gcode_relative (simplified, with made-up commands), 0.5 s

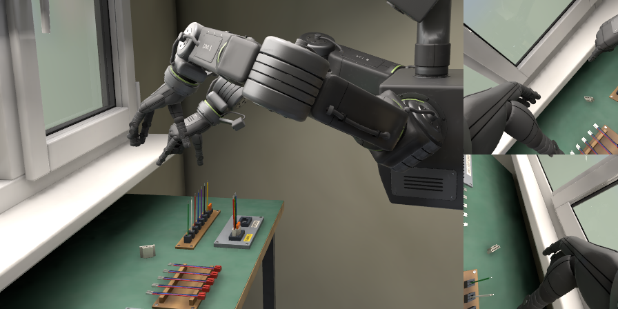R 587 47 194, 31 -9 -95, 66 73 14, 61, tips 13 -11 103, 13 89 104, 5 37 63, -9 34 56, -18 33 50. L 509 254 293, 0 0 -100, -100 0 0, 81, tips 13 10 103, 18 -89 104, 3 -90 105, -11 -90 102, -24 -88 86. Base. Camera -51 1232 546, 38 -89 -24, -92 -39 -3

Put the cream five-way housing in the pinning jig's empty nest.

T1 G91 G1 X-10.7 Y-1.7 Z-9.4 A1.0 B5.1 C-4.5 S60.7
